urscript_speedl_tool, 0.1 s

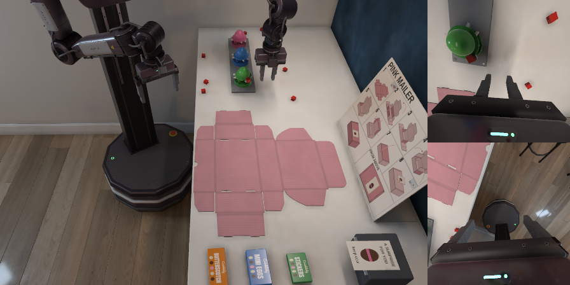R -185 713 845, 0 100 0, -86 0 -50, 110. L 209 815 1059, 0 100 0, 100 0 9, 34. Base. Camera 1698, 0 75 66, 100 1 0

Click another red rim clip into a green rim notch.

speedl(in_tool([0.000, 0.000, 0.000, 0.00, 0.00, 0.00]), a=5) # right
rq_move(0) # right
speedl(in_tool([-0.038, 0.252, -0.007, 0.02, 0.01, 1.64]), a=5) # left
rq_move(176) # left
set_base([0.000, 0.000, 0.00])
